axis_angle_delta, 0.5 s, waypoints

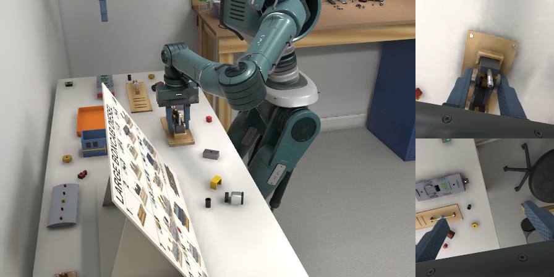R 497 -353 1080, 0 0 -100, 0 -100 0, 110. L 328 176 886, 0 0 -100, 100 2 0, 36. Base. Camera 506 1295 1485, -20 -85 -49, -97 23 0

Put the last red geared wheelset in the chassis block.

right position: 0.0 0.0 0.0
left position: 0.0 0.0 -0.2; rotation: -0.59 0.81 0.06 0.1; gripper: 4.9
